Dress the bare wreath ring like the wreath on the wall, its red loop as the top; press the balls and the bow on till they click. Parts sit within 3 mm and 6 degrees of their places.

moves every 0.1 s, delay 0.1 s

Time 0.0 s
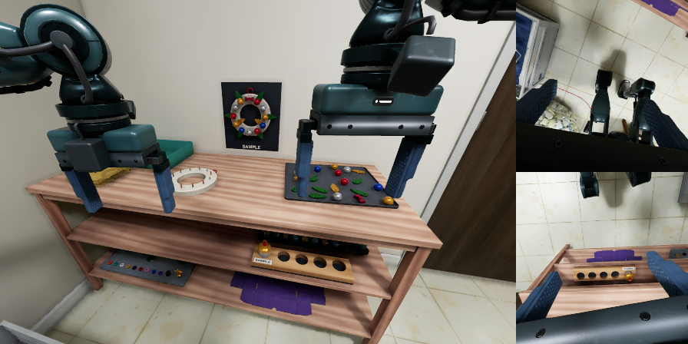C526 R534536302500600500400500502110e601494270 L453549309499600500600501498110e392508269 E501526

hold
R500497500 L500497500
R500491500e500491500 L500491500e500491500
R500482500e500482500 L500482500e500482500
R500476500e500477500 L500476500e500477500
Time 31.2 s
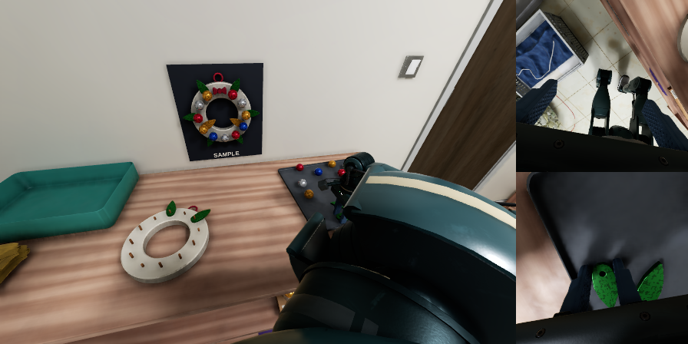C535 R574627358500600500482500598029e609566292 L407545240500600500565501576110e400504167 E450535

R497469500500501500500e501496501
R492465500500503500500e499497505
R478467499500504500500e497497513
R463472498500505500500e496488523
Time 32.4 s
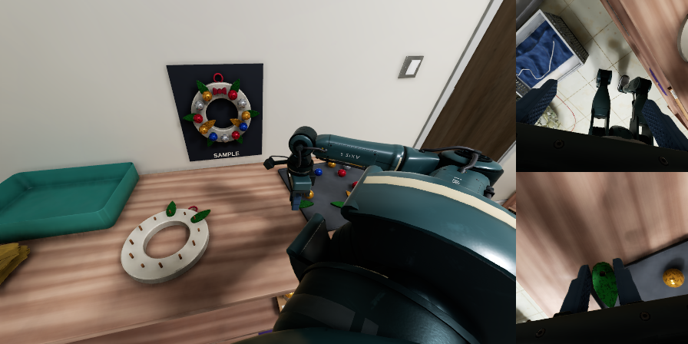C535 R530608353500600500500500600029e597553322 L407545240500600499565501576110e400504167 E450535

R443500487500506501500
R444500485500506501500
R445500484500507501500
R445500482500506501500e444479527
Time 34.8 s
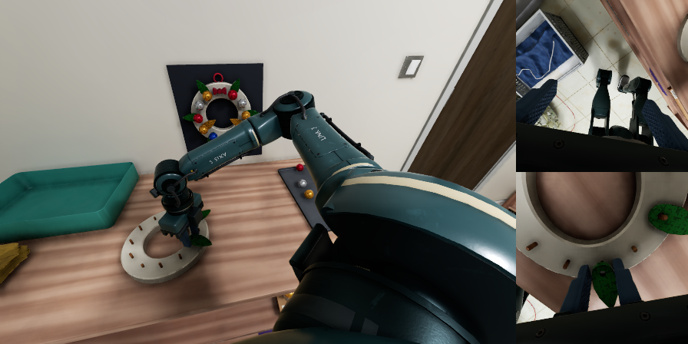C535 R458617329500600500527500596029e524535350 L407545240500600499565501576110e400504167 E450535

R500511500
R500511500
R500509500
R500505500
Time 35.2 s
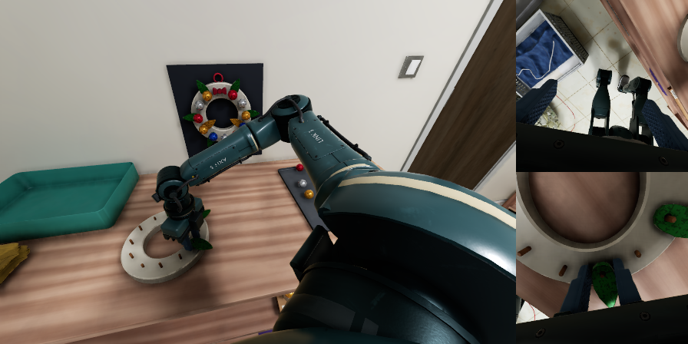C535 R458621329500600500527500596029e523537350 L407545240500600499565501576110e400504167 E450535

hold
hold
R500501500500500500510
R500501500500500500506
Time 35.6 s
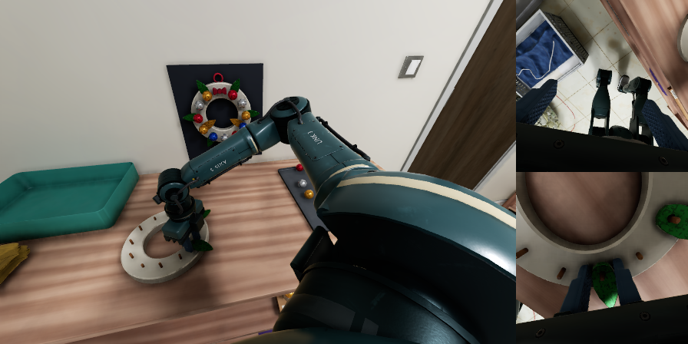C535 R458622329500600500527500596029e523538350 L407545240500600500565501576110e400504167 E450535

hold
hold
R500495500
R500486500
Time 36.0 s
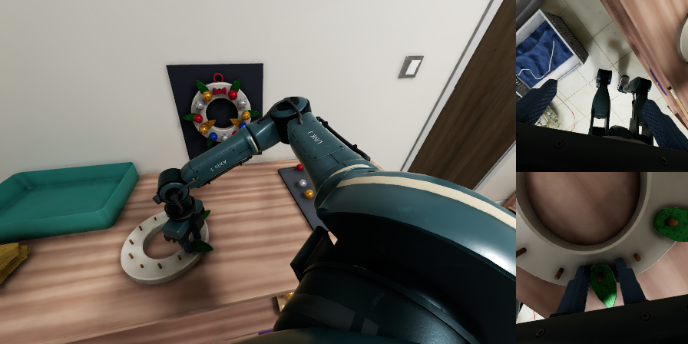C535 R458622329500600500527500596035e523538350 L407545240500600499565501576110e400504167 E450535

R503476501
R510471504
R522472509500500500504
R536479514e543491501
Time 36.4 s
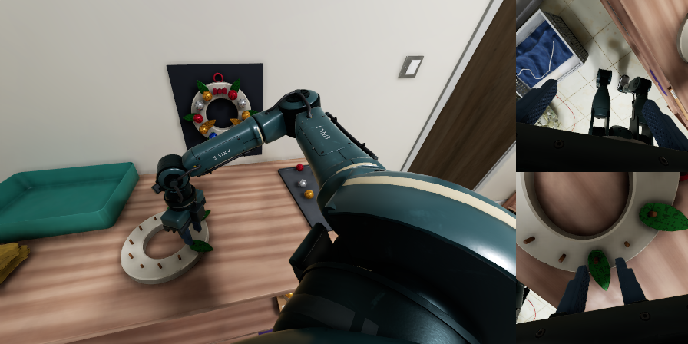C535 R460614329500600500527500596035e527535350 L407545240500600499565501576110e400504167 E450535

R546488518e553497499
R550494519500499500500e558505496
R551498520e559511492
R551500520e557513487
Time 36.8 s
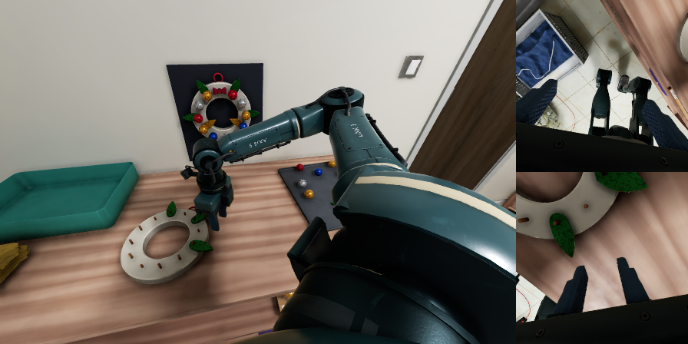C535 R480608337499600500526500596039e548534350 L407545240500600500565501576110e400504167 E450535

R551501519
R551500518500499499500
R552500519
R552500519
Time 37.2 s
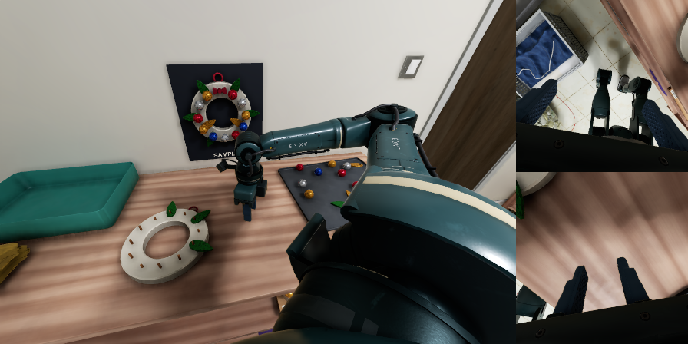C535 R501607345499600500525500597039e573540343 L407545240500600500565500576110e400504167 E450535

R552500518
R551500517500499499500
R552501517e533523464
R552501517
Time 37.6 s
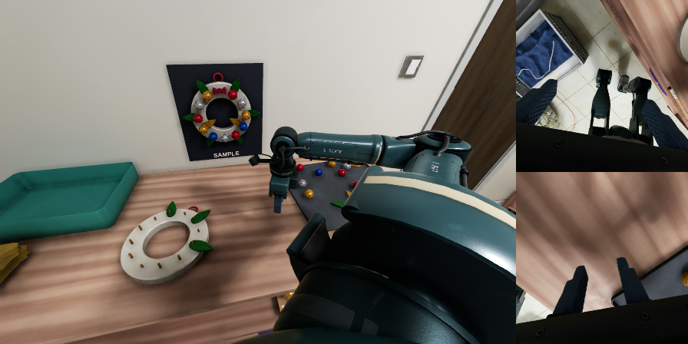C535 R523607353500600500524500597039e591550329 L407545240500600500565500576110e400504167 E450535

R552500517500499500500
R552500516
R552500516e515512471
R552500516e512511474
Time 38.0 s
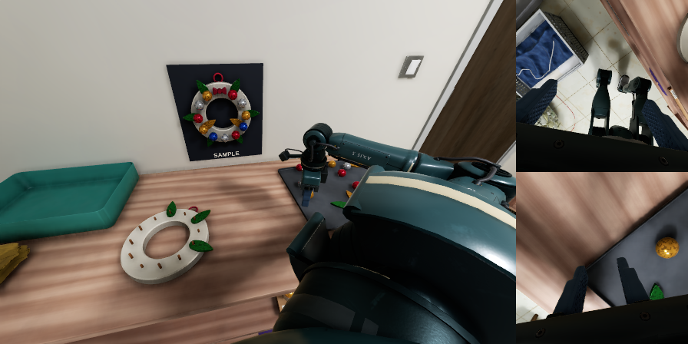C535 R545607360500600500524500597039e602557314 L407545240500600500565501576110e400504167 E450535

R552500515e510507477
R552500514500499500500e508503481
R552501514e506502485
R552504515e505500488
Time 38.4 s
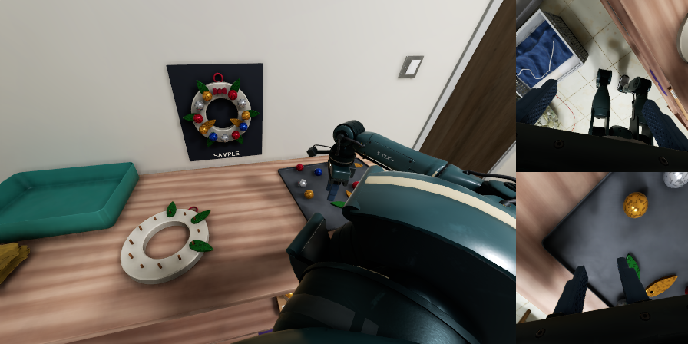C535 R567607366499600500523500597039e607561304 L407545240500600500565501576110e400504167 E450535

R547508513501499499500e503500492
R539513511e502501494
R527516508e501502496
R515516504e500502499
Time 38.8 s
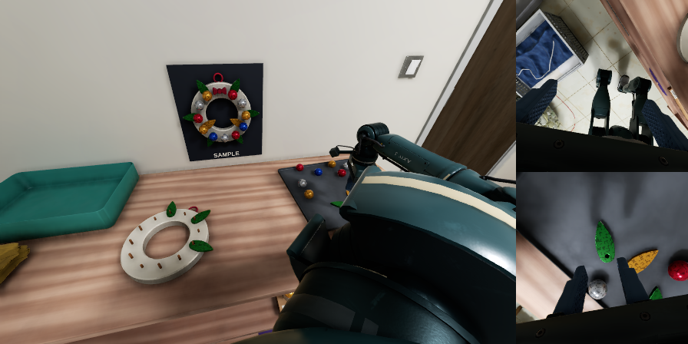C535 R586611371500600500522500598039e608561300 L407545240500600500565501576110e400504167 E450535

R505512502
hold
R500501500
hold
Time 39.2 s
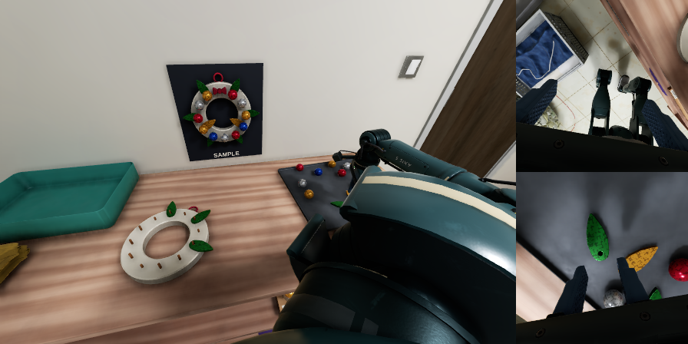C535 R588616372500600500522500598039e608561299 L407545240500600500565501576110e400504167 E450535

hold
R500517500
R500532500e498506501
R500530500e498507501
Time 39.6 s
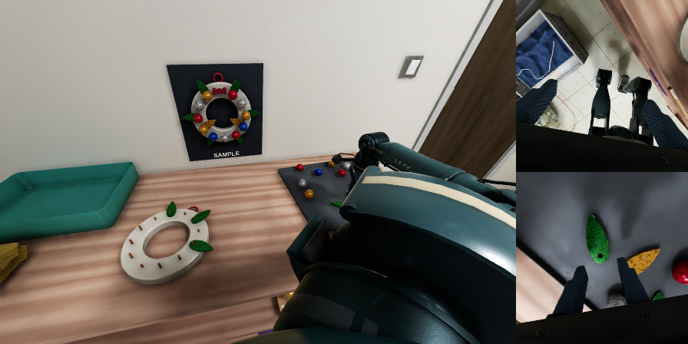C535 R588620371500600500522500598039e608562300 L407545240500600500565501576110e400504167 E450535

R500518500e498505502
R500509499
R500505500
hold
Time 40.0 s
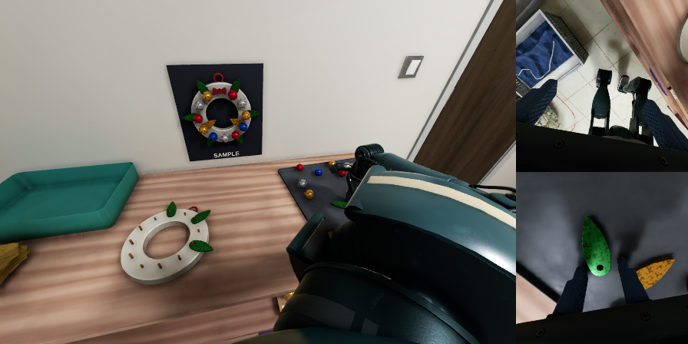C535 R588628371500600500522500598039e607564300 L407545240500600500565501576110e400504167 E450535

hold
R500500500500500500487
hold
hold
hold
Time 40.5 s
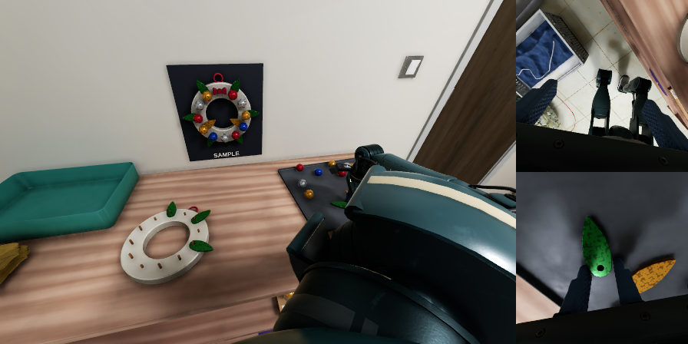C535 R588628371500600500522500598029e607564300 L407545240500600499565501576110e400504167 E450535

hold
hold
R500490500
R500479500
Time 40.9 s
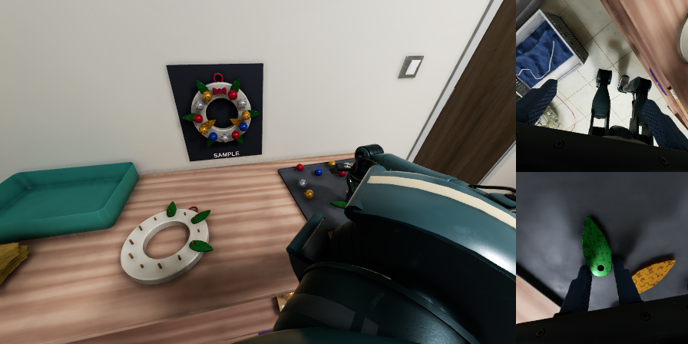C535 R588627371500600500522500598029e607564300 L407545240500600499565501576110e400504167 E450535

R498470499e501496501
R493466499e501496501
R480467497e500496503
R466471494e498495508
